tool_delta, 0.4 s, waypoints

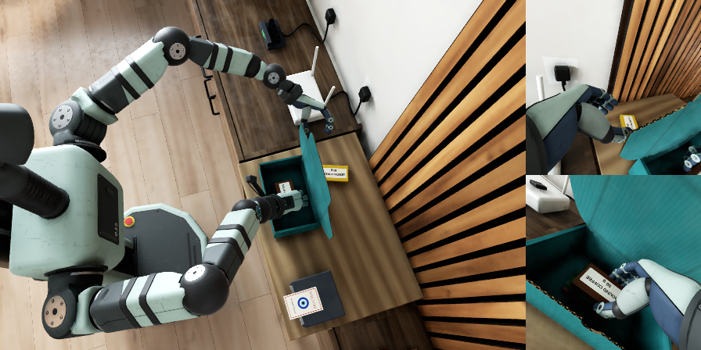R 77 1090 311, -2 97 26, 98 -4 21, 47, tips 13 9 104, 18 69 105, 4 69 105, -11 70 102. L 163 1002 482, 19 50 -84, -97 -1 -23, 45, tips 12 -11 104, 18 -68 105, 3 -68 105, -10 -69 102. Base. Camera 1135, 0 94 33, 100 0 0

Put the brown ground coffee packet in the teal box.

R500499500500500500502t500499500i500501500m500501500r500501500 L499501499t500500500i500500500m500500500r500500500 B500500500
